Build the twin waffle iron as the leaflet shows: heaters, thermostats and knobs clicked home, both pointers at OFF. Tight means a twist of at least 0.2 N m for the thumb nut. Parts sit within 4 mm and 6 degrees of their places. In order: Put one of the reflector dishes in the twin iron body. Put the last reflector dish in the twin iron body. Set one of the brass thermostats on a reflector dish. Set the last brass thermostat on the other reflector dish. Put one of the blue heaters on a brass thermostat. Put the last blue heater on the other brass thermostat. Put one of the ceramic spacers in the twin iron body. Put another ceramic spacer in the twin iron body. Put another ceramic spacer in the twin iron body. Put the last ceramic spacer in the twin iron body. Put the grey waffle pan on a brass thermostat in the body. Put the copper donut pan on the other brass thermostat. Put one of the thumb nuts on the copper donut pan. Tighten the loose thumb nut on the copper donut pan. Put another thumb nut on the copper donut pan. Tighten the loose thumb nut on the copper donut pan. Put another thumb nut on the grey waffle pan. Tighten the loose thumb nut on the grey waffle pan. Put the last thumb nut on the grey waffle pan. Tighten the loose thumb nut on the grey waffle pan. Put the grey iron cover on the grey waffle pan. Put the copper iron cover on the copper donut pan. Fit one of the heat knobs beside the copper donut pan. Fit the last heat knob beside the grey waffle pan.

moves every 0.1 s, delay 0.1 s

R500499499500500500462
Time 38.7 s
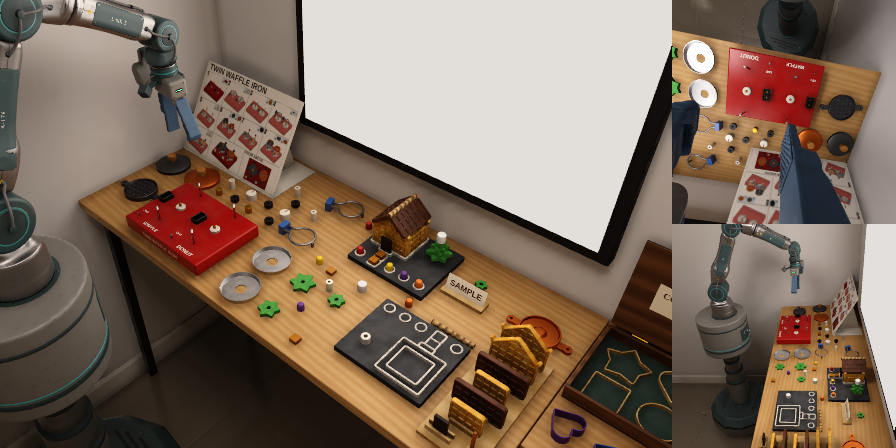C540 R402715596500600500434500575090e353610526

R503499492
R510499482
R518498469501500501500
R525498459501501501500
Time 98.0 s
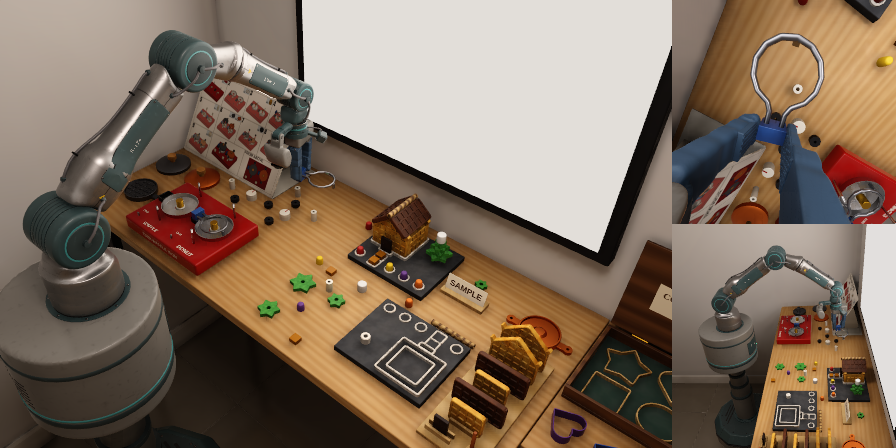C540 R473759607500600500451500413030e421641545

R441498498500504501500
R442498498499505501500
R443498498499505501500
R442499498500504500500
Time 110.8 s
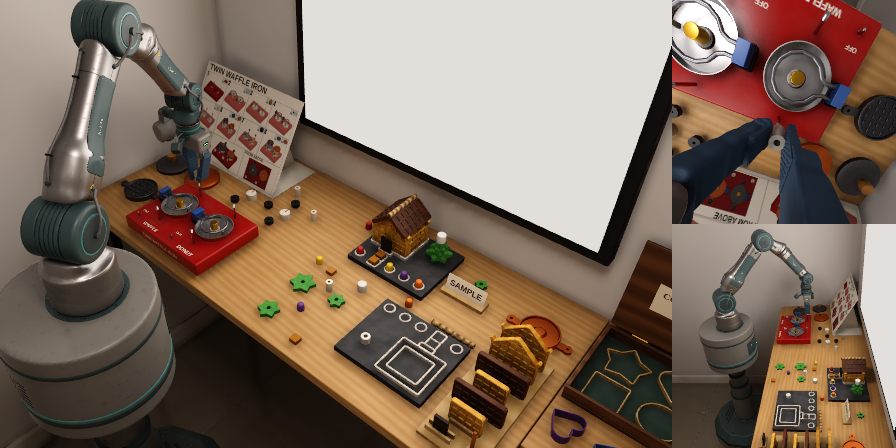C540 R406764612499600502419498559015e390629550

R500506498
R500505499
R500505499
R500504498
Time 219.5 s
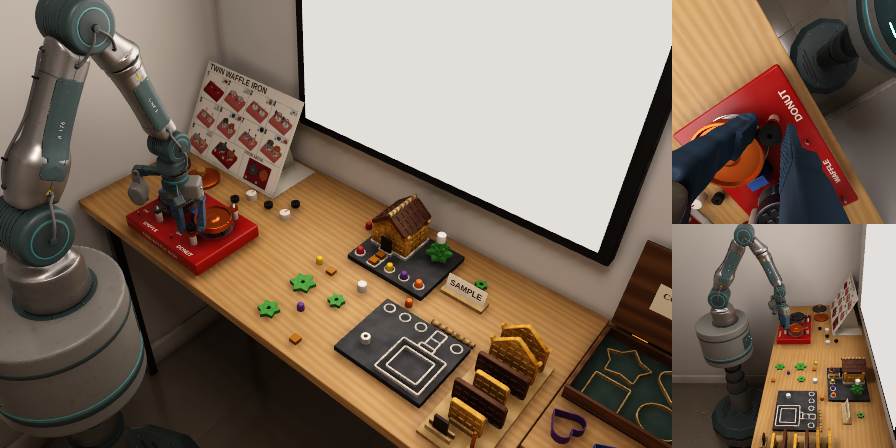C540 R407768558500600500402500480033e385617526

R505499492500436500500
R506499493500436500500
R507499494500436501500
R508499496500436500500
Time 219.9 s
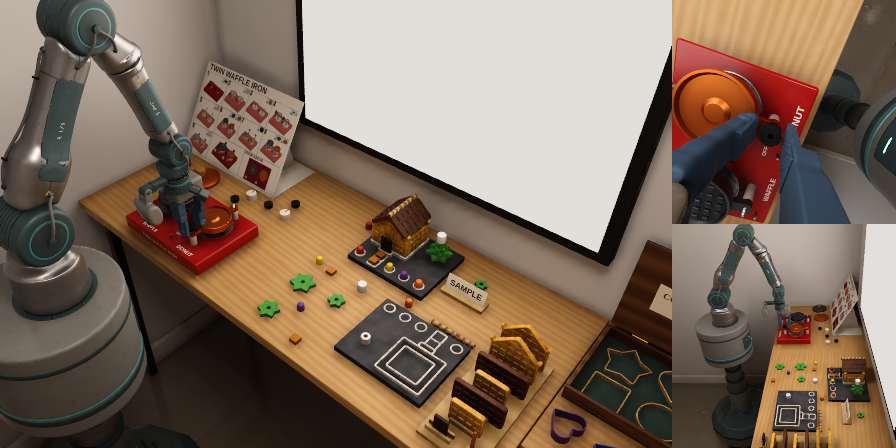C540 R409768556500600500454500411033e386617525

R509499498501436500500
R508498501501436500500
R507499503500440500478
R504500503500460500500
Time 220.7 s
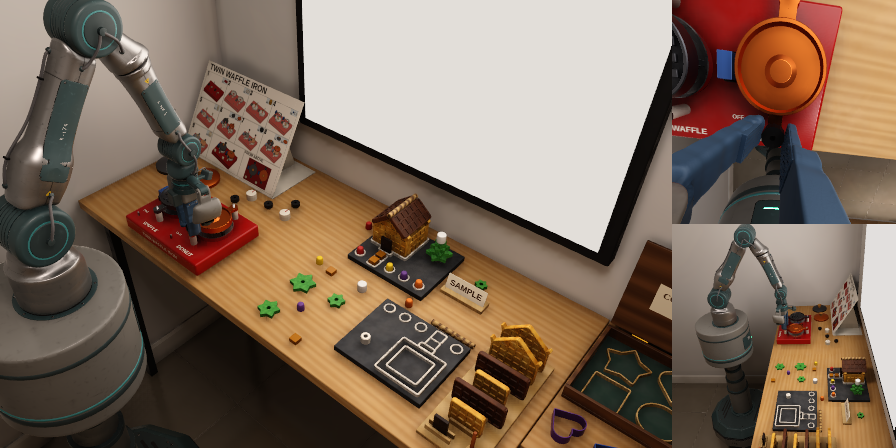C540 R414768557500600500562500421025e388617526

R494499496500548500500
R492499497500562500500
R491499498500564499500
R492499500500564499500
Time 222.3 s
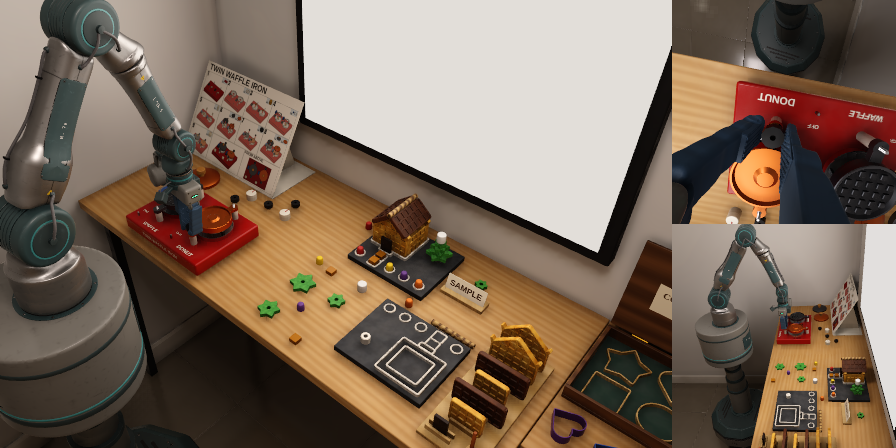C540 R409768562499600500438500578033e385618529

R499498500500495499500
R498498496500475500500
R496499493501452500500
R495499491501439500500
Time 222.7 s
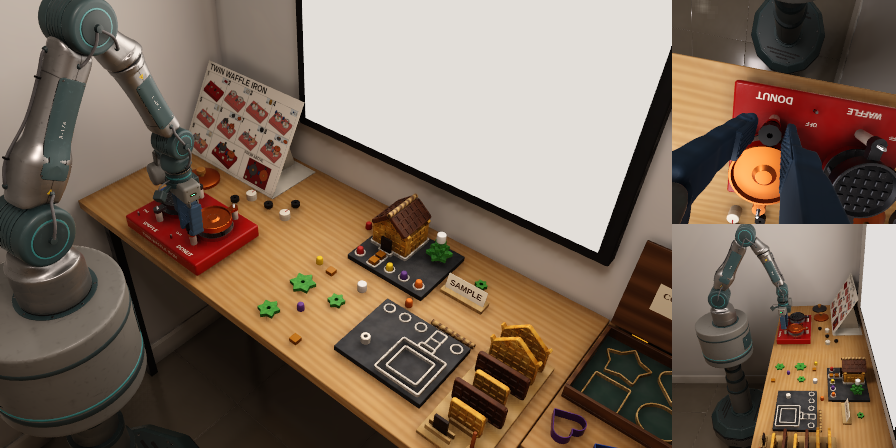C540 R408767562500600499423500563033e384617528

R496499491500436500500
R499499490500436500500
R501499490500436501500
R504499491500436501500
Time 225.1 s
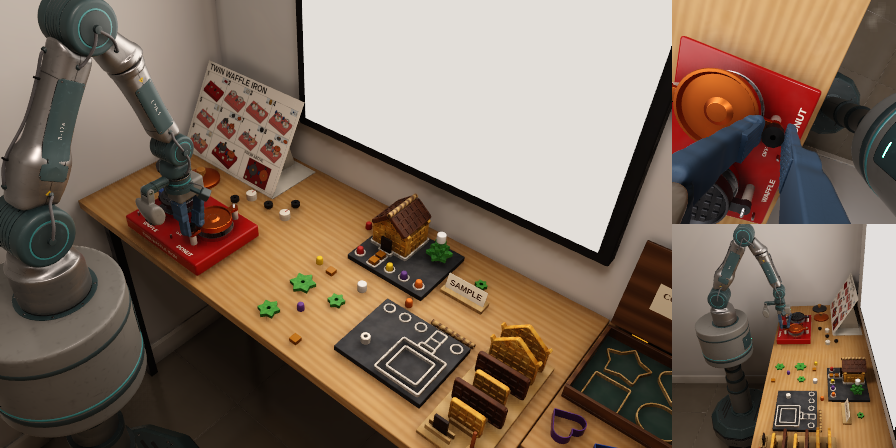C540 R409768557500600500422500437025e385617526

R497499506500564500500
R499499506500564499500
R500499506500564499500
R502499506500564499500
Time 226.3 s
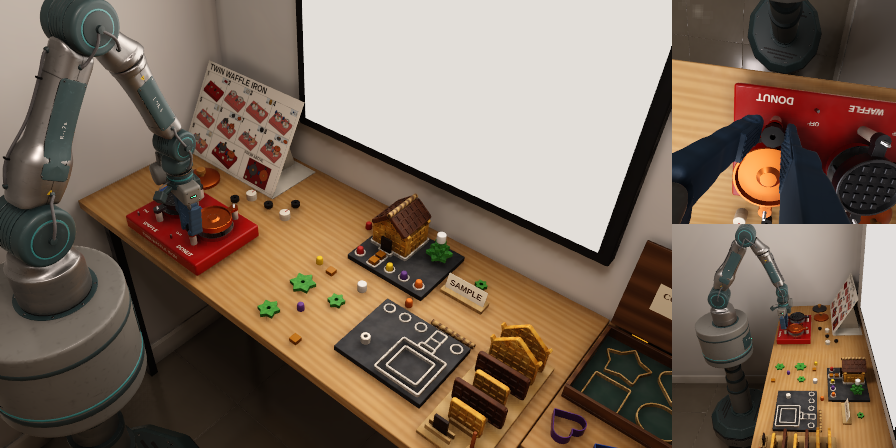C540 R409768562500600500438500579035e385618528

R498498499500495499500
R497498497500475500500
R495499494500452500500
R496499491500439500500
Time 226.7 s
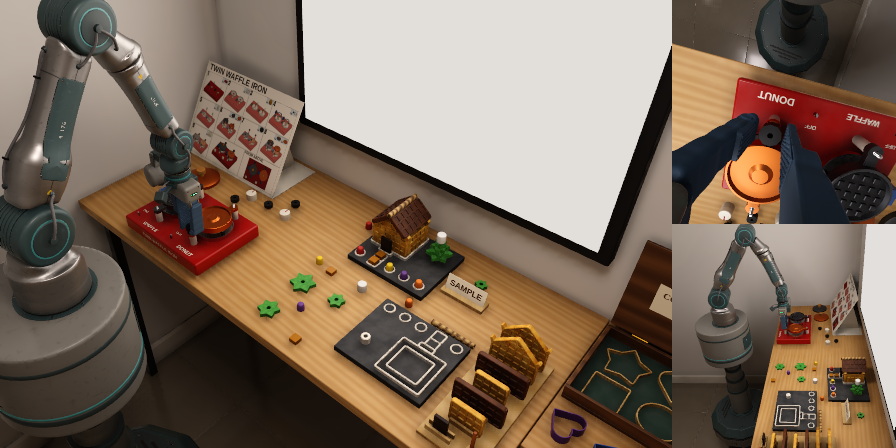C540 R408767561500600500416500555032e384617528

R497499490500436500500
R499499490500436501500
R501499490500436501500
R504499491500436501500
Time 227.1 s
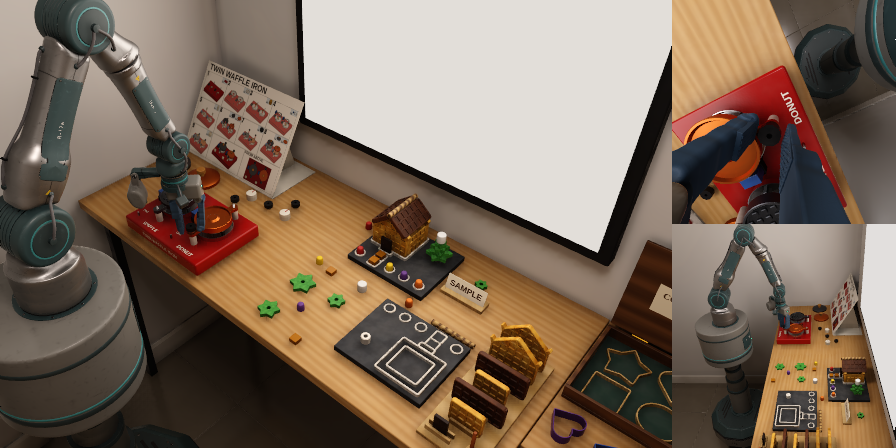C540 R407767558500600500405500469032e384617526

R505499492500436500500
R506499493500436500500
R507499495501436500500
R508499497500436500500
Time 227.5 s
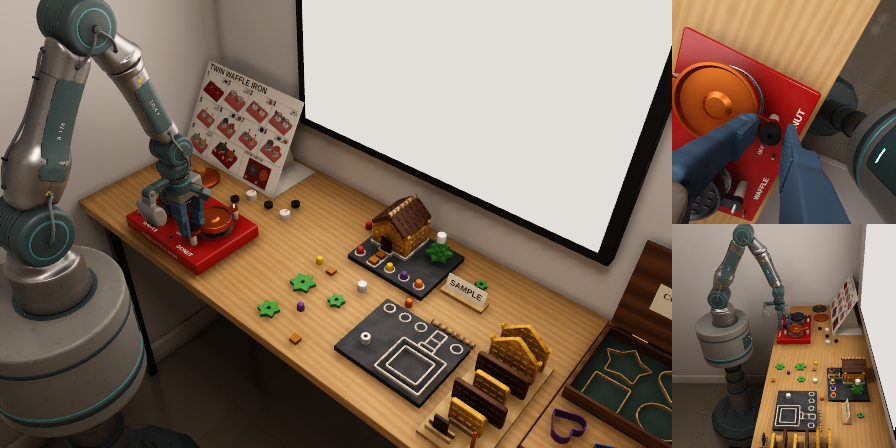C540 R410767555500600500464500407032e386616525

R508499498500436500500
R508499500500435500500
R507499502501440500478
R504500503500461500500
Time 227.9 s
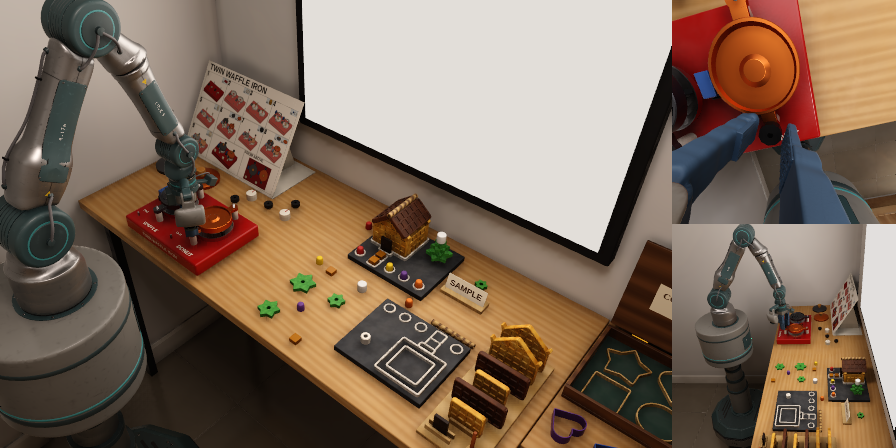C540 R413767556500600500549500413032e388617525

R500500502500484500500
R498500501500497500500
R499499499500504500500
R497499498500525500500
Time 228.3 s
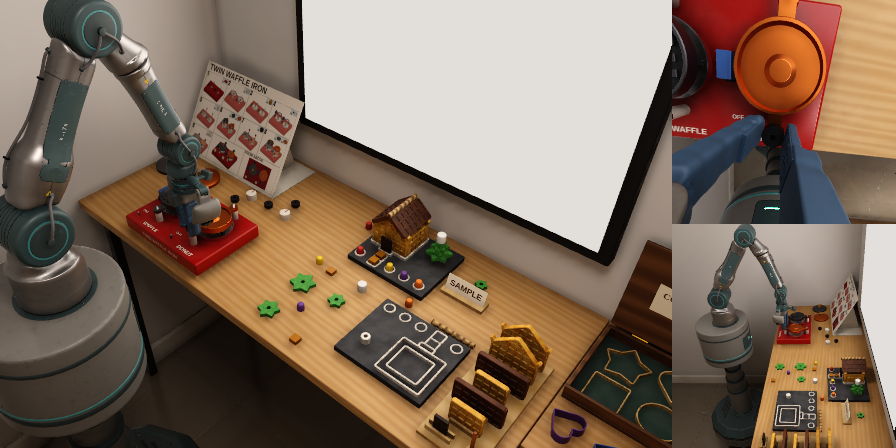C540 R413768557500600500560500420025e388617526

R494499497501548500500
R493499497500561500500
R492499498500564500500
R492499500500564500500
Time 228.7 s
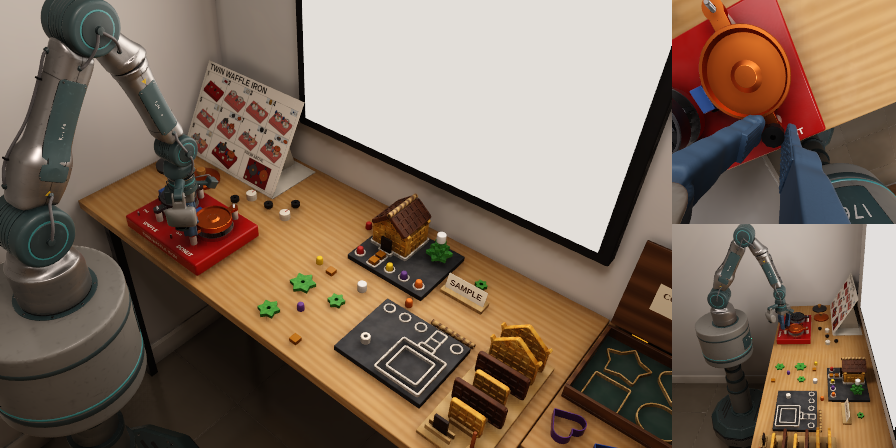C540 R411768556500600500489500401025e387617526

R493499501500564500500
R493499503500564500500
R494499504500564500500
R496499505500564500500
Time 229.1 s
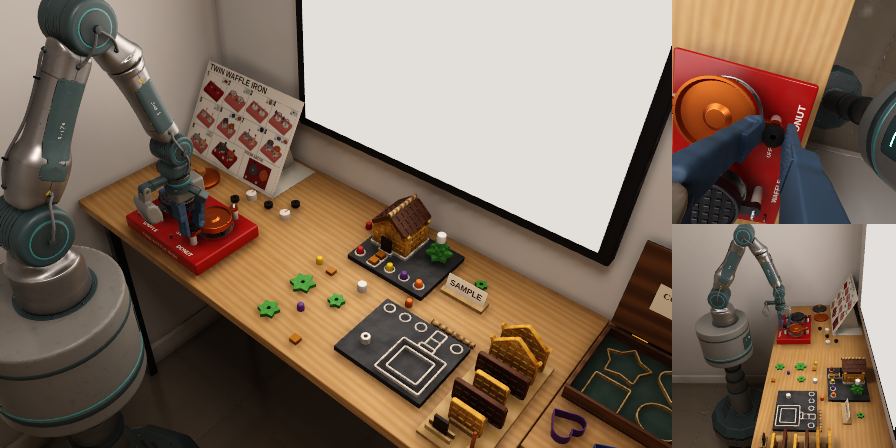C540 R409768558500600500416500446025e385617526

R497499506500564500500
R499499506500564499500
R500499506500564499500
R502499505500564499500
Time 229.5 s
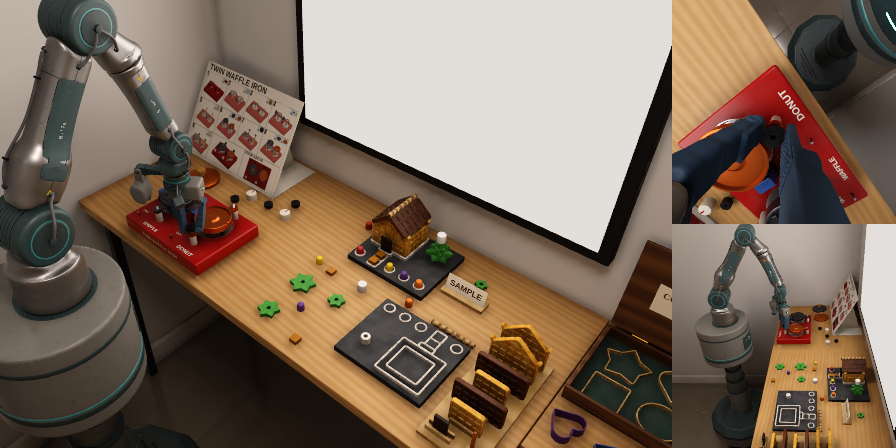C540 R408768560500600500405500532025e385617528

R503498505500560499510
R501498504500539499507
R499497503500516499500
hold
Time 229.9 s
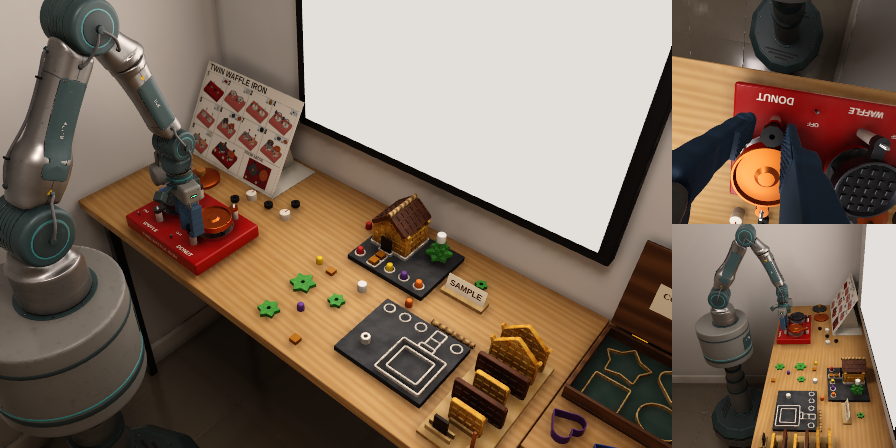C540 R409768562500600500438500578032e385618529

R499498499500496500500
R497499496500475500500
R496499493500452500500
R495499492501438500500
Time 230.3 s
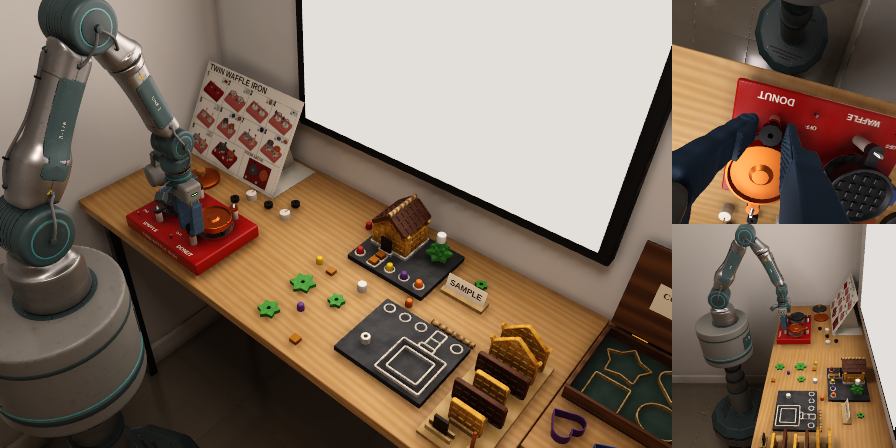C540 R408768561500600500416500555032e384617528

R497499491501436500500
R499499490500436501500
R501499490500436500500
R503499491500436500500
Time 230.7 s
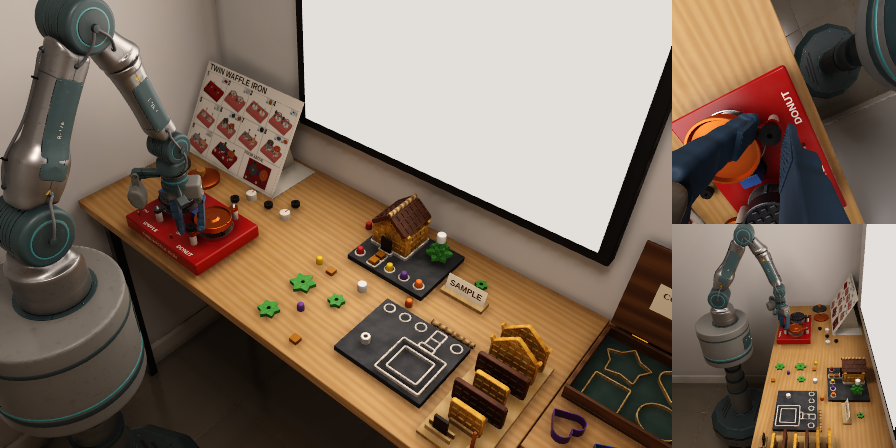C540 R407768558500600500405500469032e384617526

R505499492500436500500
R506499493500436500500
R507499494500436500500
R508499496500436500500
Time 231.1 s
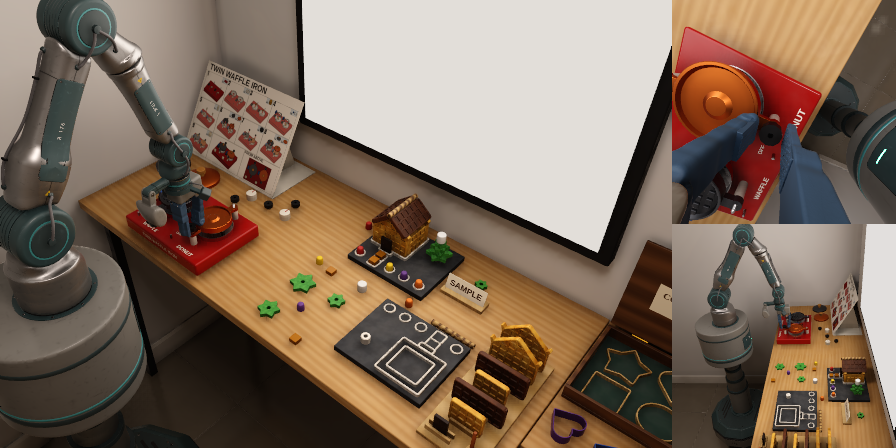C540 R410768555500600501464501407032e386616525

R509499498500436500500
R508499501500436500500
R507499503500440500478
R504499503500460500500
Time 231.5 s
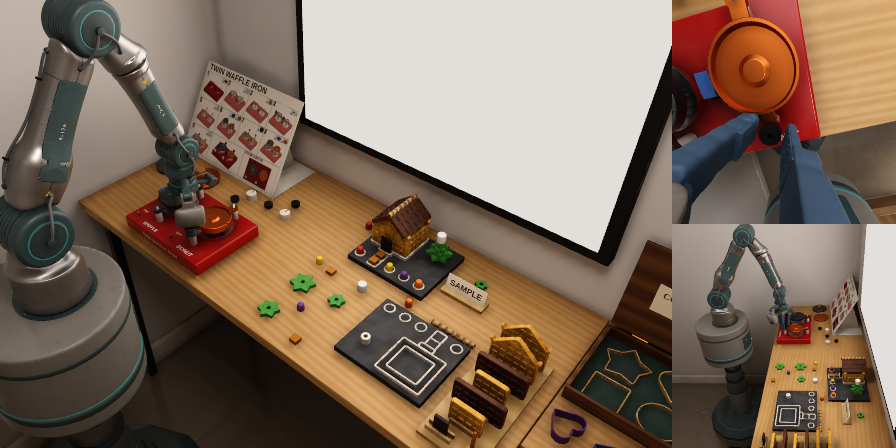C540 R413768556500600500549500413031e388617525

R500500502
hold
R499500498501505500500
R497500497501525500500
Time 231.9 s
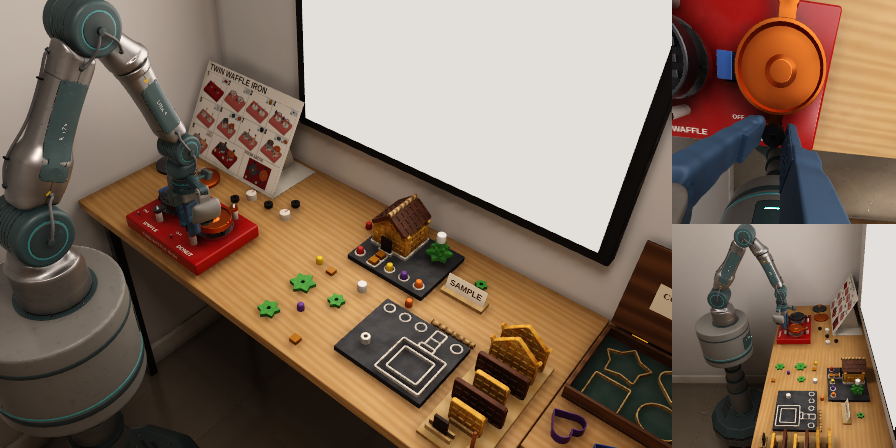C540 R413768557500600500560500420024e388617526

R494500496500548500500
R493499497500562500500
R492499498500564500500
R492499500500564500500
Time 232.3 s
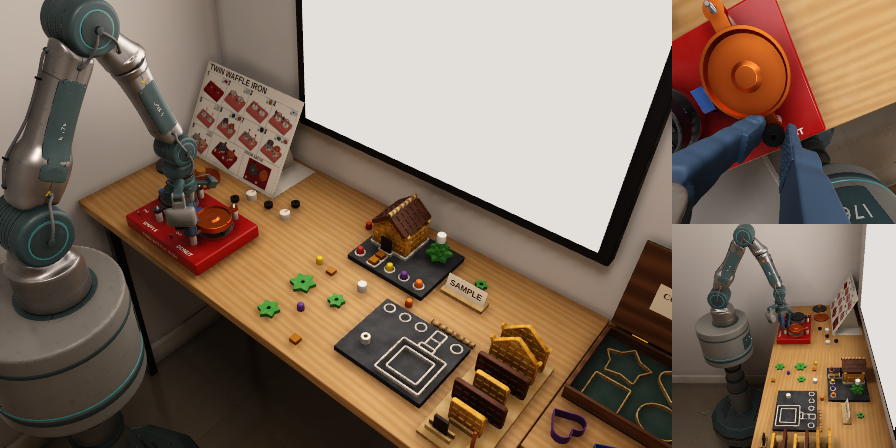C540 R411768556501600500489500401024e386617525

R492499501500564500500
R493499502500564500500
R494499504500564500500
R495499505500564500500
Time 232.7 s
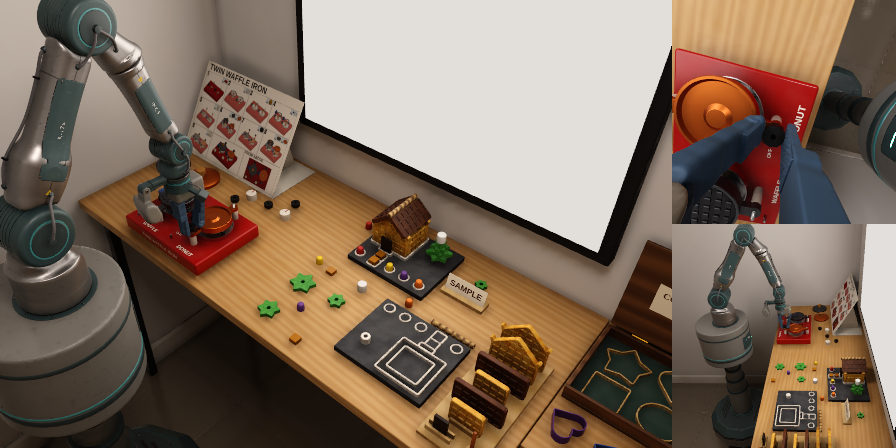C540 R409768558501600499416501446024e385617526

R497499506501564500500
R498499506501564500500
R500499506501564500500
R502499506501564499500
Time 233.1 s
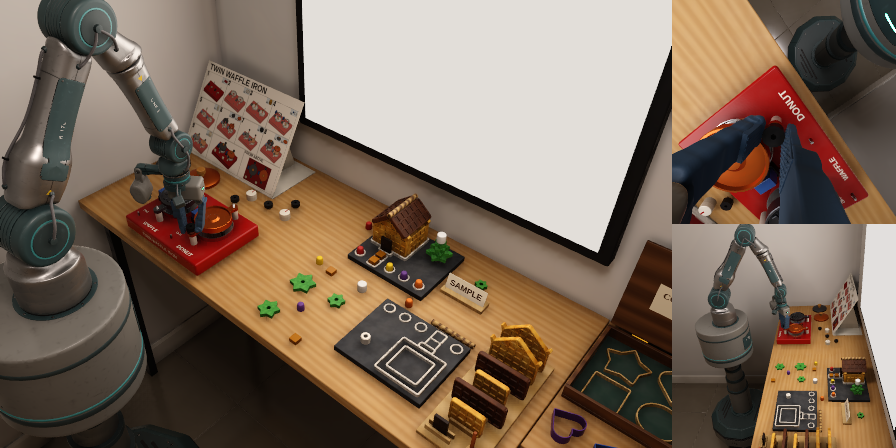C540 R408768560500600499405500532024e385617528

R503499505500560499500
R502499503500539499500
R501499501500516499500
hold
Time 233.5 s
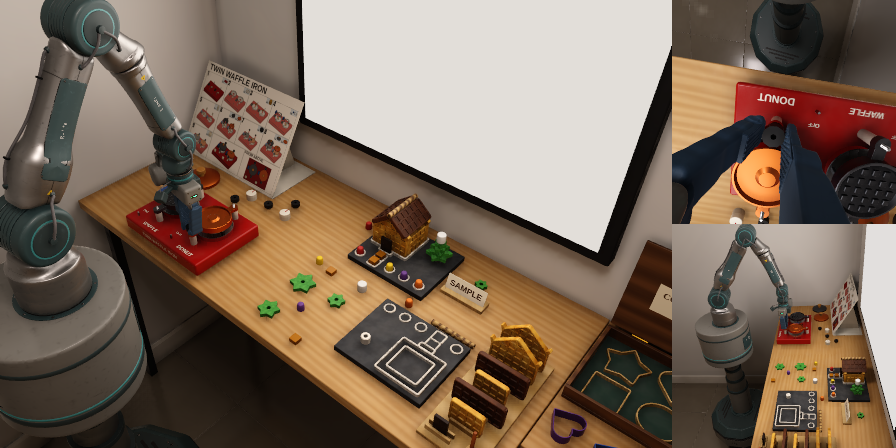C540 R409768562499600500438500578024e386618528

hold
R498498501500500499510
R498498502500500499508
hold
R497498500500496499500
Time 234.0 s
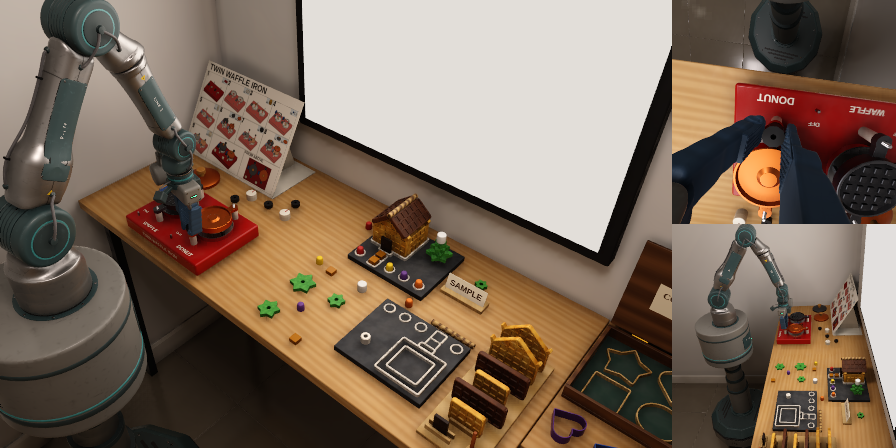C540 R409768562500600500438500578033e385618529

R497498497501476500500
R496498494501453500500
R496499491500440500500
R496499490500438500500
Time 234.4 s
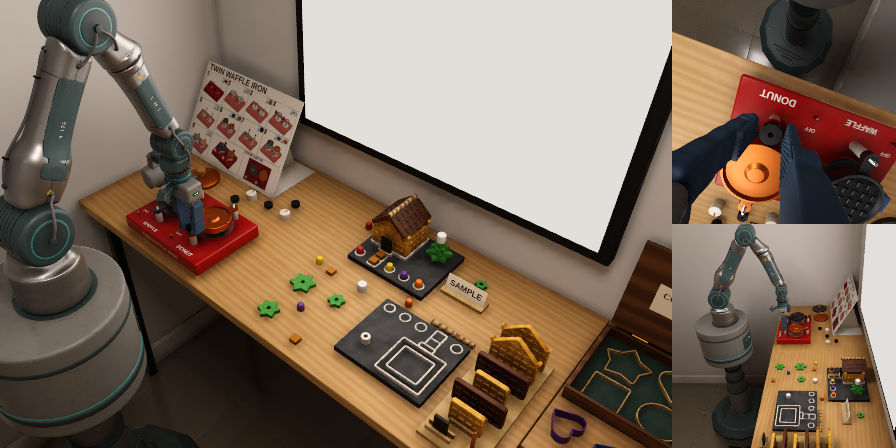C540 R408767561500600500411500546032e384617528

R499499490500438501500
R501499491500438501500
R503499491500438500500
R504499492500442500478
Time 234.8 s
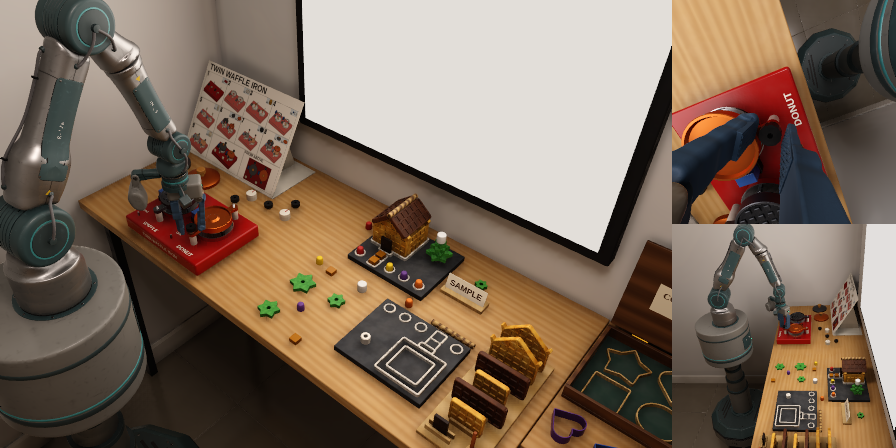C540 R408767558500600500407500462032e385616526

R504500496500462500500
R503500500500484500500
R499500499
R499500499500504500500
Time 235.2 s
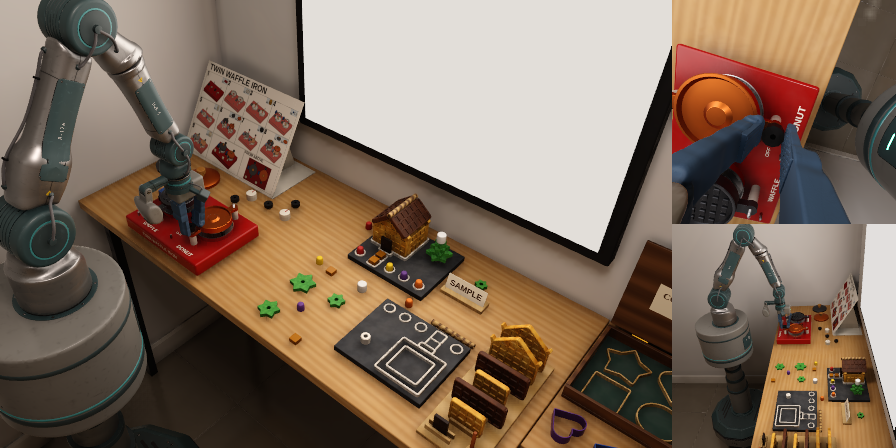C540 R409768557500600500433500425025e386617526

R497500501500521499500
R496500502500540499500
R496500504500551499500
R497500505501553500500
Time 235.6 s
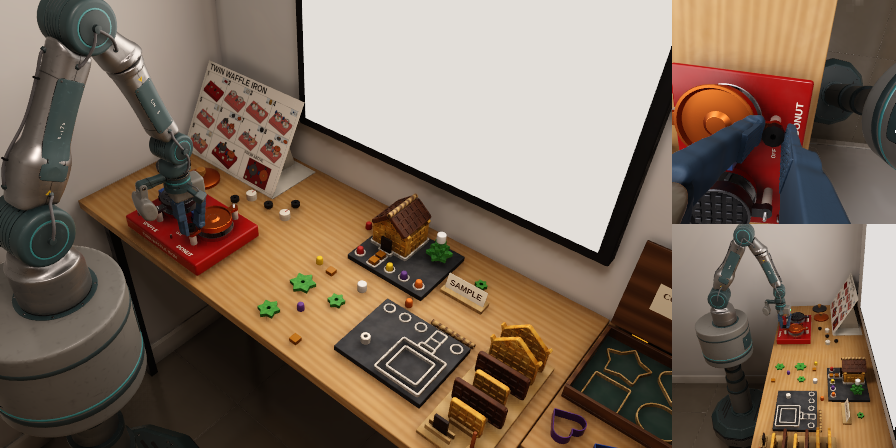C540 R409768558500600499412500453025e385617527

R498500505501554500500
R499500505501551499500
R500500503500534499500
hold
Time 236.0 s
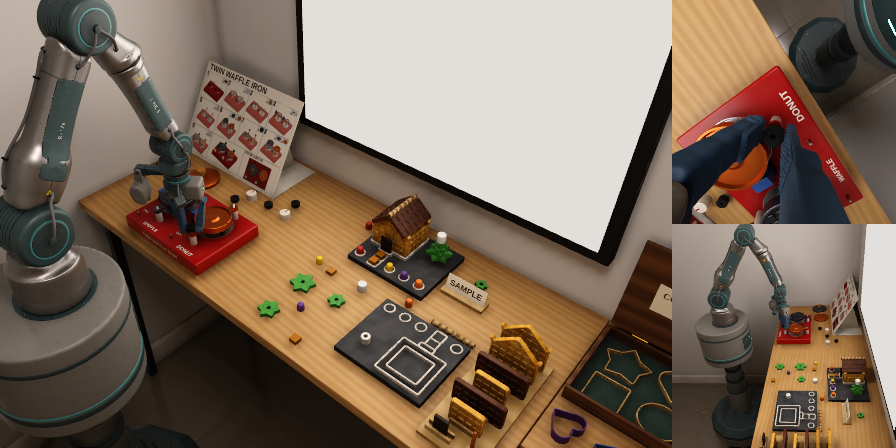C540 R408768560500600500402500521024e385617528

hold
hold
R499500501500514499500
R500500502500525499500
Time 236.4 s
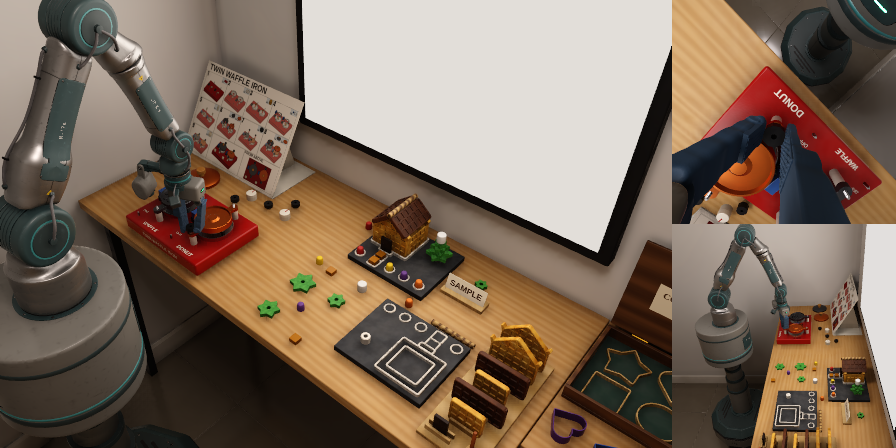C540 R409768560500600500403500526023e385617528

R500500501500521499500
R499500500
hold
hold
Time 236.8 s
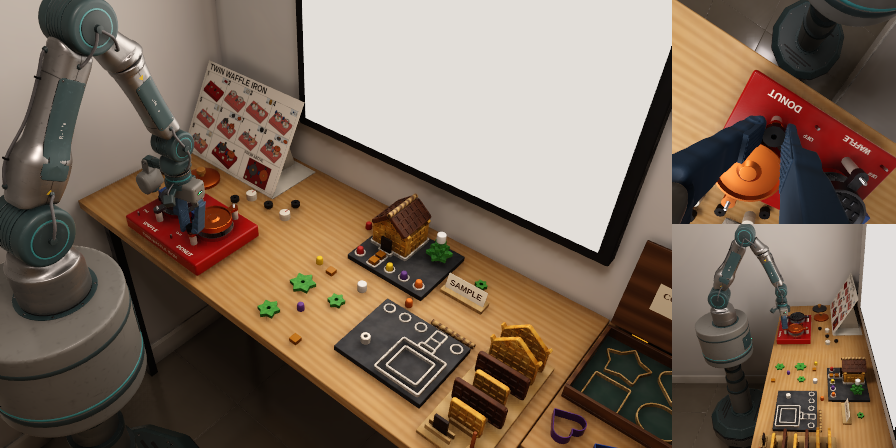C540 R409768561500600500411500546023e385617528

R499500500500502499510
R499500500500502500509
hold
hold
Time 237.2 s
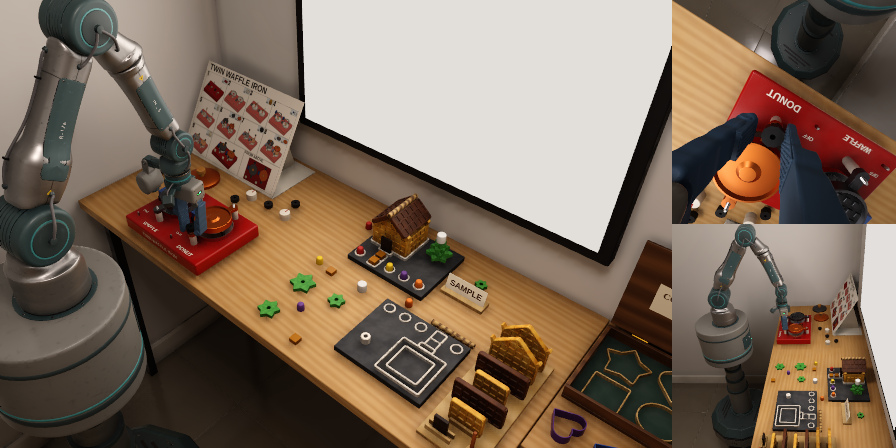C540 R408768561500600499412500547033e385618528

hold
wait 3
R499498498
hold
hold
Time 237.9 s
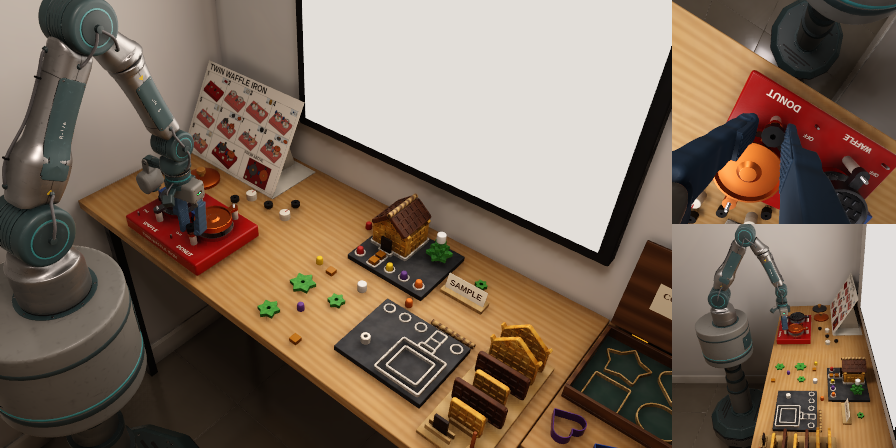C540 R408768561500600499412500548033e385617528

hold
R498499500
R497496501
R498486501
R503476503
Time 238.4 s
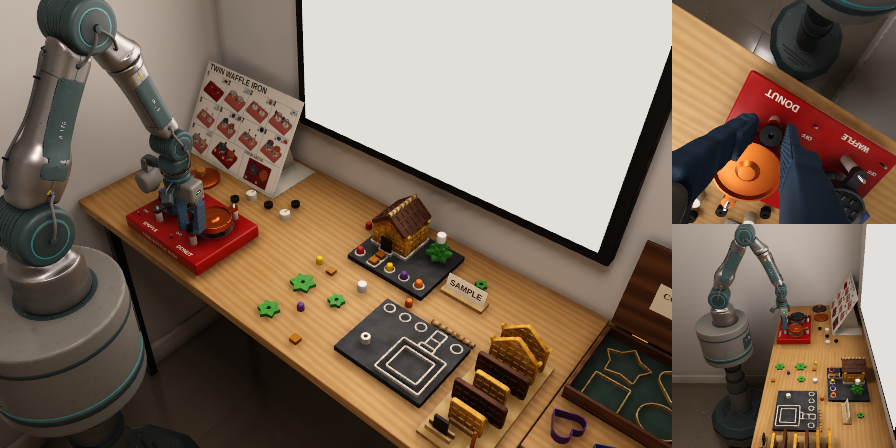C540 R408766561500600499412500548033e384616527

R518477514
R534484527
R544493536500500500500
R546498538
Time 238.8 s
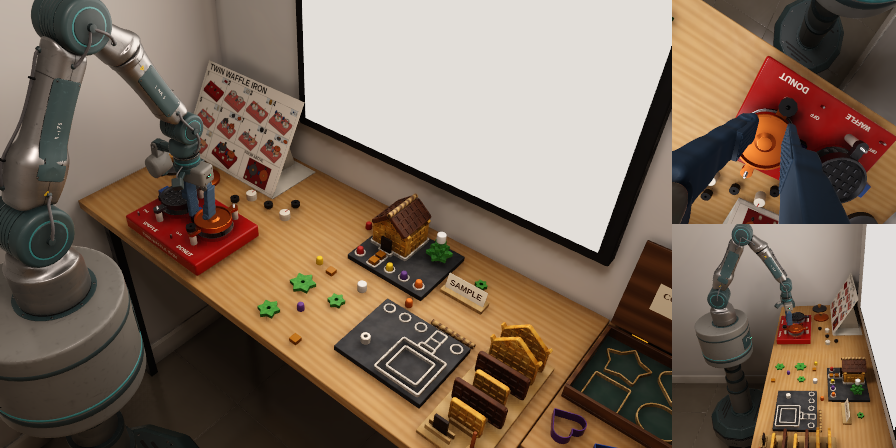C540 R419759570500600499412500548033e386617527

R545499537501499499500
R545499537
R545499536
R545499537500499500500
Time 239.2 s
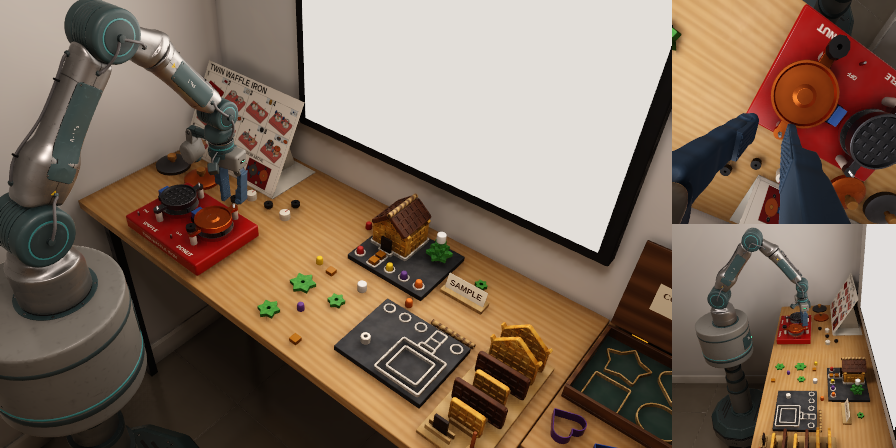C540 R438759586500600500412500547033e396626535

R545499537
R545500537
R545501537
R544503536
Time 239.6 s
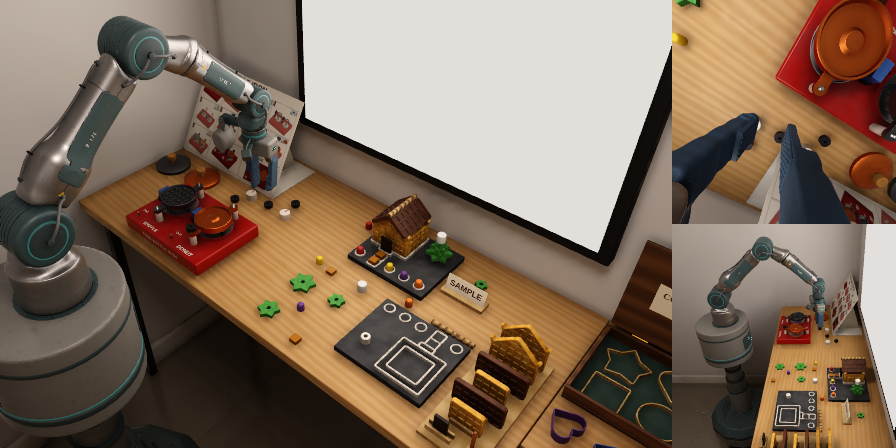C540 R456759601499600499411500546033e406640543

R540514533501499499500
R535525528
R524534519
R513534511
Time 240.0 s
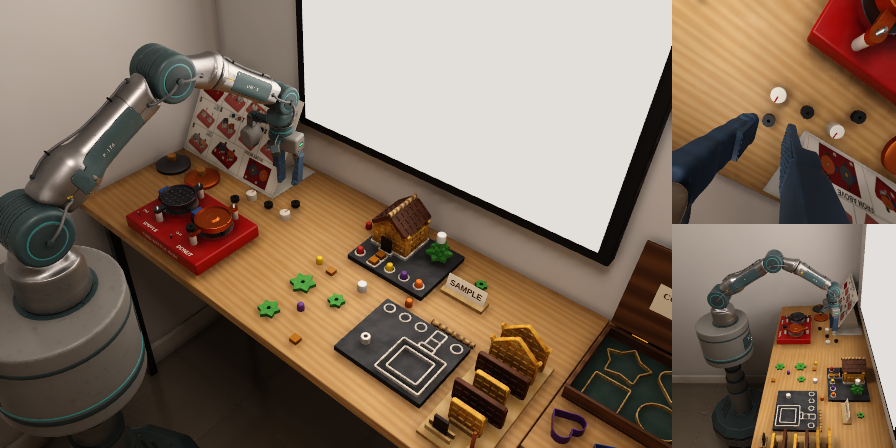C540 R471768613499600499411500545033e415658551

R504529504
R501520501
R500511500
hold
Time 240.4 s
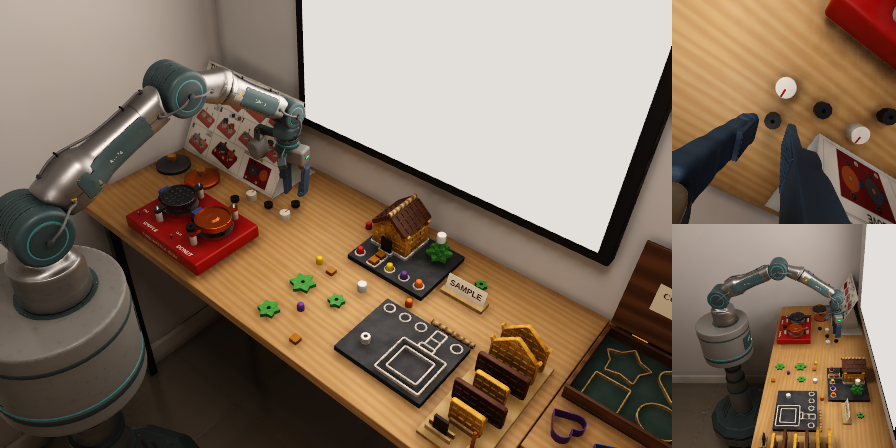C540 R472778614500600500411500545033e417665553

hold
hold
R499505498
R500512498
R500519497
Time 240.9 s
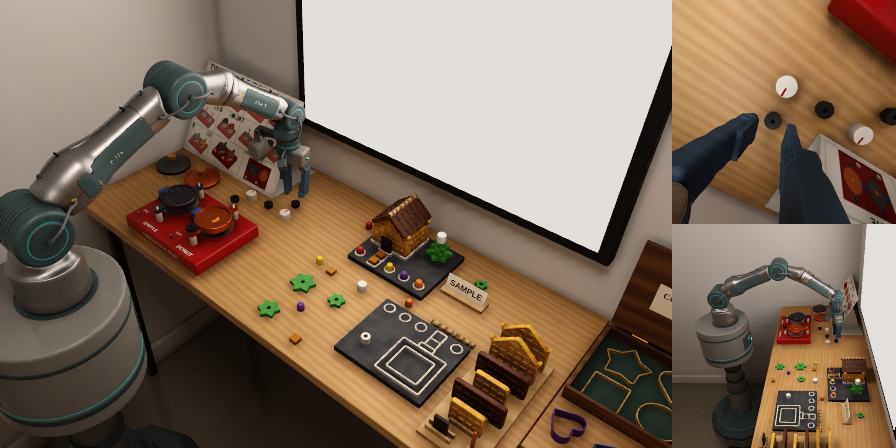C540 R472779614500600500411500545033e417666554

R501520498
R500518498
R499514499
R499507499
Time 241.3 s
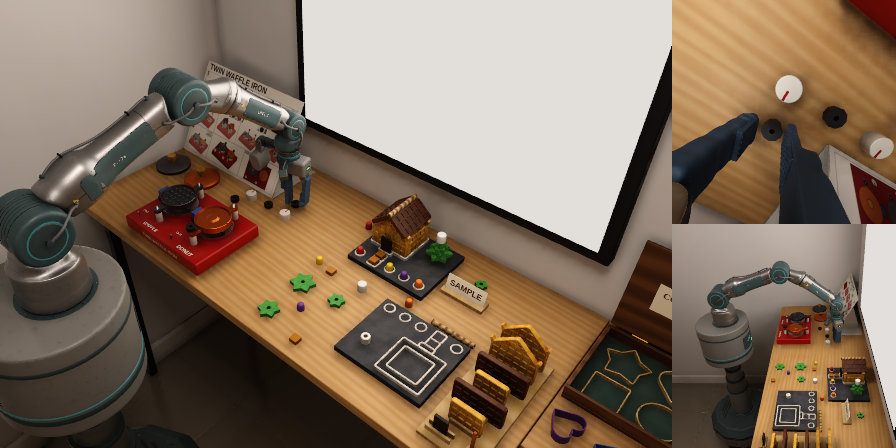C540 R473787614500600500411500545033e419671555

hold
hold
R500498499501499500478
hold
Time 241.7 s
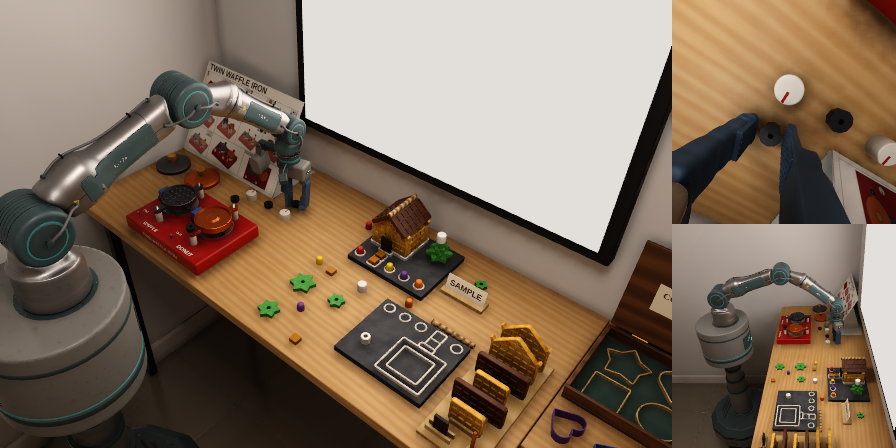C540 R473789614500600500411500545033e419671555

R499499499500500500500
R499499499
hold
hold
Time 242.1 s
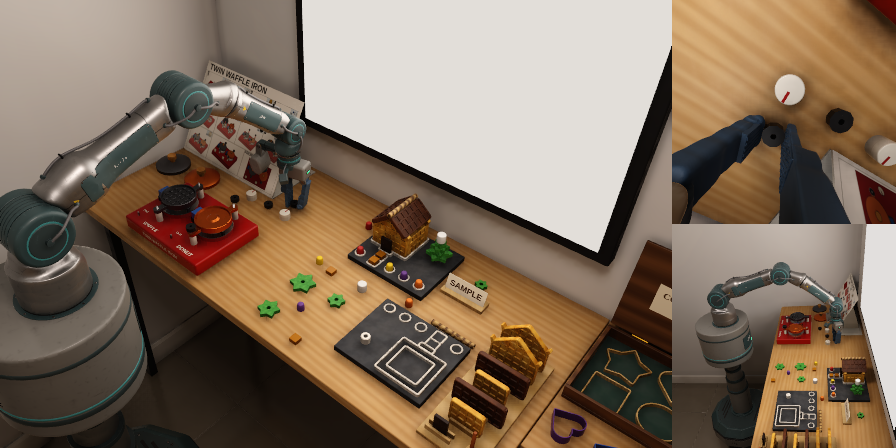C540 R473789614500600500411500545025e419672555

R499487499
R499475498
R497459498
R494451495500501500500
